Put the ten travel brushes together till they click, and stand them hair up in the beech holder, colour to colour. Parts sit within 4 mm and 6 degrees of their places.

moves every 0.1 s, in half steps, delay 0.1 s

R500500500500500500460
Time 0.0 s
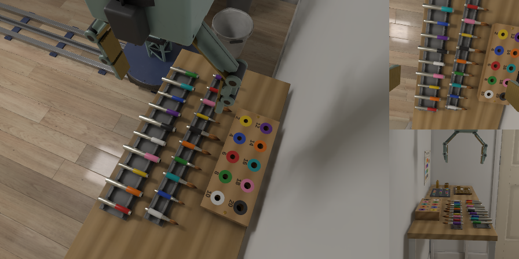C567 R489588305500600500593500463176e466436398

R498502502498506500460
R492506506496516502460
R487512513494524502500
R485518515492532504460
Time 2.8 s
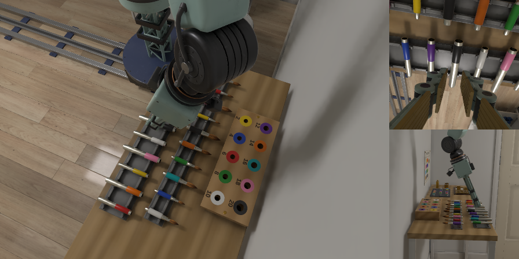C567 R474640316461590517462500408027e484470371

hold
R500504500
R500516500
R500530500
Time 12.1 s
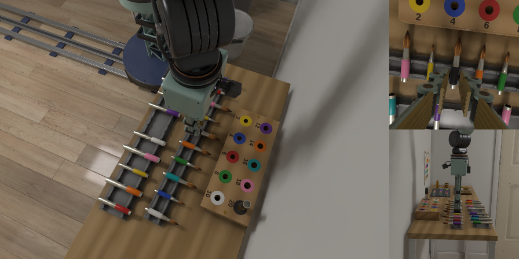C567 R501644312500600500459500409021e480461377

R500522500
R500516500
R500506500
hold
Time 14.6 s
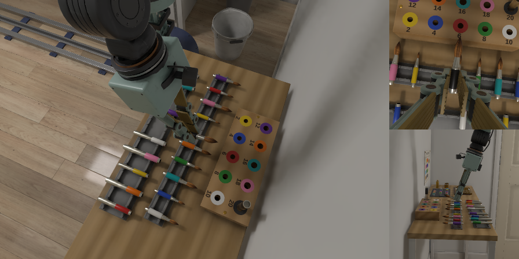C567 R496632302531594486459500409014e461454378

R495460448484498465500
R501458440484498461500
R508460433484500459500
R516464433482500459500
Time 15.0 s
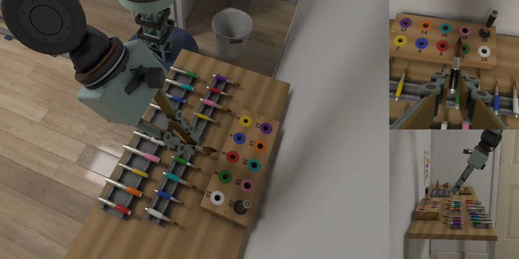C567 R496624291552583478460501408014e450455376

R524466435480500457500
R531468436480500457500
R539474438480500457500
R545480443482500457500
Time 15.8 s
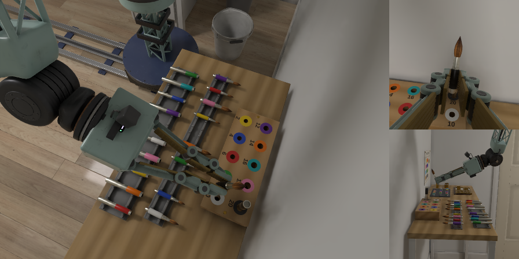C567 R512614267585538464462500408014e440479359

R546508471481500455500
R539512478482500457500
R527514484484502465500
R516516491489502475500
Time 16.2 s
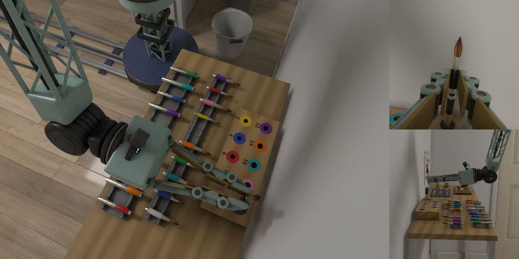C567 R521616262592509463462500407014e442501349

R508510498
R502504500498502494500
hold
hold
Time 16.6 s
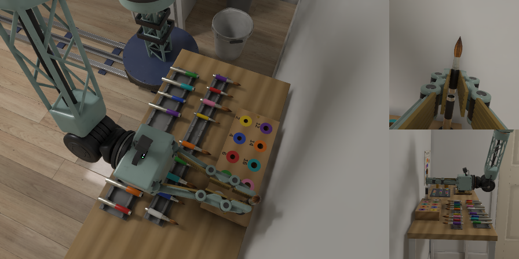C567 R522618261592500461461500408014e444512345

R502504500
R502508500
R502512500
R500514502
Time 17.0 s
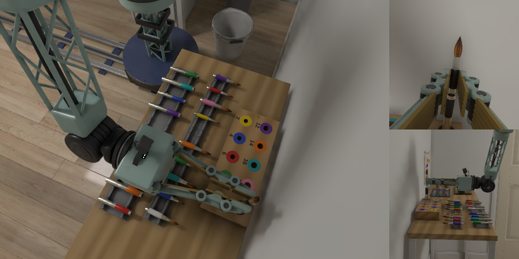C567 R523619261592500461461500408014e444512345

R500514500
R500514500
R500514500
R500514502
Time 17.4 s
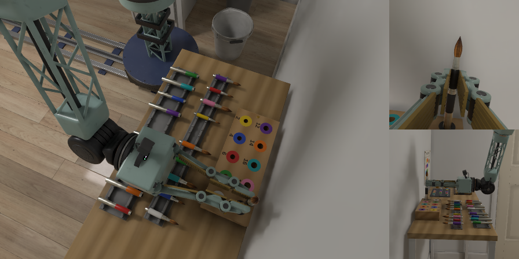C567 R523621261592499461461500408014e444515344

R500512500
hold
R500506500
hold
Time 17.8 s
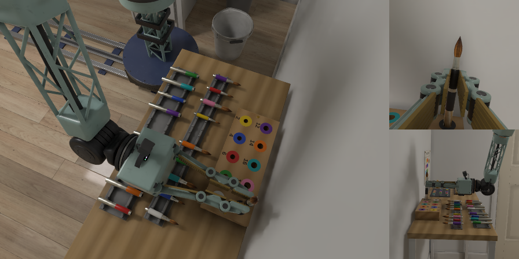C567 R523622261592499461461500408014e444516343

hold
R500500500
R500496500
R500492500
R500490500
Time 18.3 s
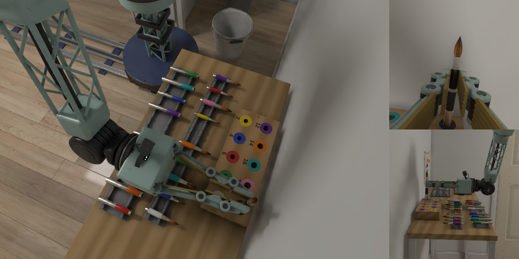C567 R523622261592500461461500408014e444515344

R500492500
hold
R500500500
hold
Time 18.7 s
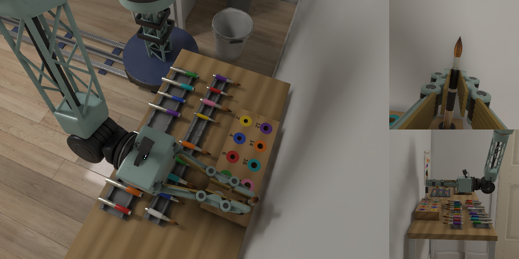C567 R523621261592500461461500408014e444514344

hold
hold
R500506500
R500512500500500500512
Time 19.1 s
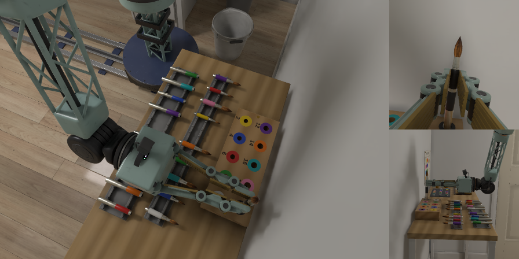C567 R523621261592500461461500408014e444514344

R500510500
R500504500
hold
R498500502502500502500
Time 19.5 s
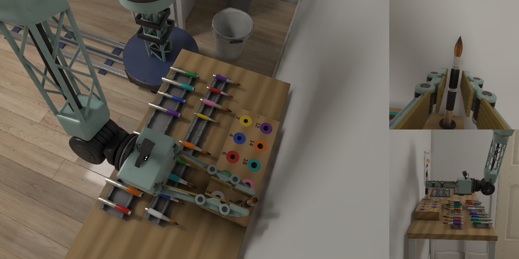C567 R523623261592499461461500408027e444516343

R484496507507500512500
R471490514509500526500
R461486516514498535500
R461490518516498539500
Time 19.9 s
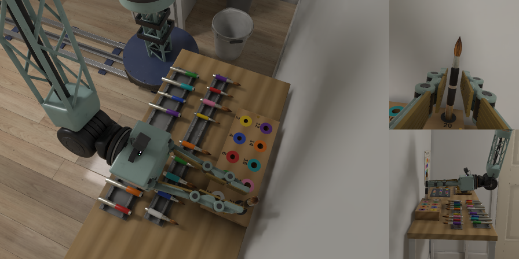C567 R519621263591511461461500408026e442508346

R459492518518498539500
R459490520516498541500
R457492520518498543500
R457494522518498543500
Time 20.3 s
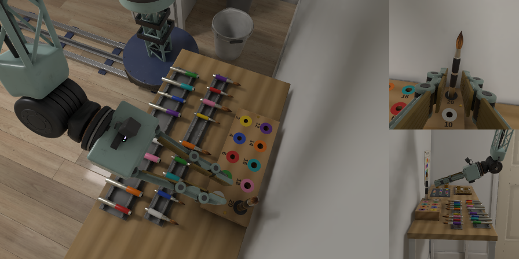C567 R510620267585538464461500408027e439487355

R455498525518498543500
R455500525518500541500
R455502525516500541500
R453504527516498543500
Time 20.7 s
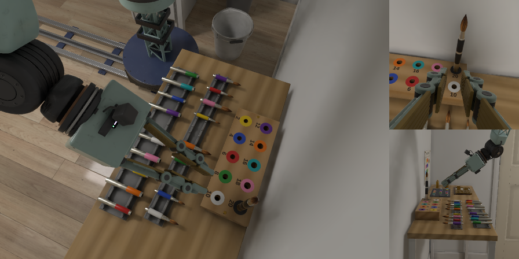C567 R500619272571564470461501408027e440470364

R453506527518498543500
R451508527518500543500
R453514527516500541500
R455514527516500539500
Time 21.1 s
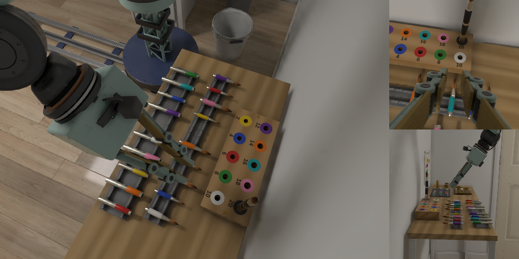C567 R490621278551584479462500408027e444461371

R457518526516500539500
R457520526516500539500
R458522528516500539500
R455524527516500541500
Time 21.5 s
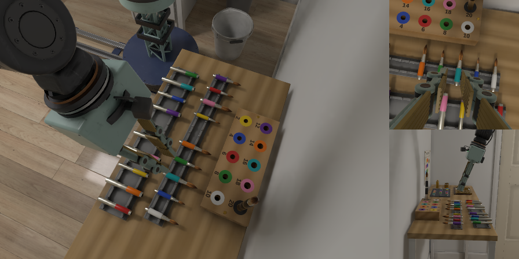C567 R481624284529595489462501408027e450458374

R455528527516500543500
R459530526516500543500
R463532524516500543500
R467532522516500543500
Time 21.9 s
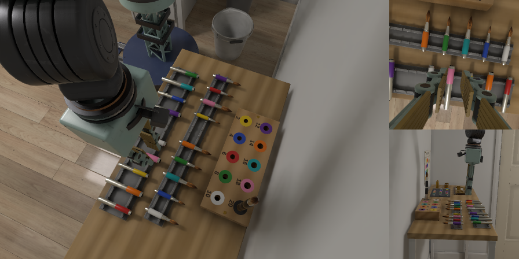C567 R472630289503600500462501408027e457460372

R473532518517500545500
R477534513517500545500
R485532511516500541500
R490530507514500537500
